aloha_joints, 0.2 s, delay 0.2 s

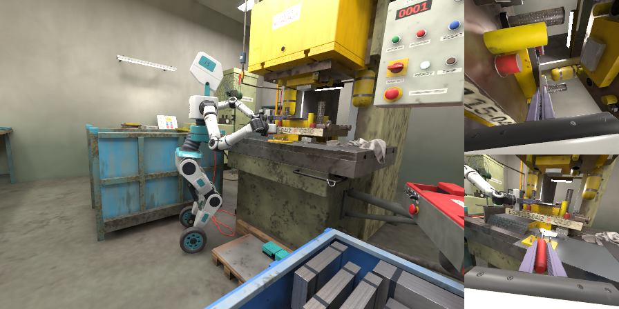R joints 4 38 54 86 -75 98 -62, 430 -484 855, 72 68 -14, 69 -73 0, 23. L joints 109 -11 -128 70 16 -61 33, 724 -108 963, 99 -16 5, -5 -2 100, 2. Torso joints 296. Base. Camera -149 -1609 890, 27 95 -16, 96 -26 4
[1.910, -0.184, -2.229, 1.223, 0.272, -1.072, 0.574, 0.01, 0.076, 0.658, 0.946, 1.502, -1.310, 1.705, -1.078, 0.18, 0.296, 0.000, 0.000, 0.000]

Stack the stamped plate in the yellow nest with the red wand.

[1.842, -0.112, -2.110, 1.138, 0.243, -0.971, 0.431, 0.00, 0.077, 0.655, 0.948, 1.501, -1.306, 1.705, -1.080, 0.00, 0.296, 0.000, 0.000, 0.000]
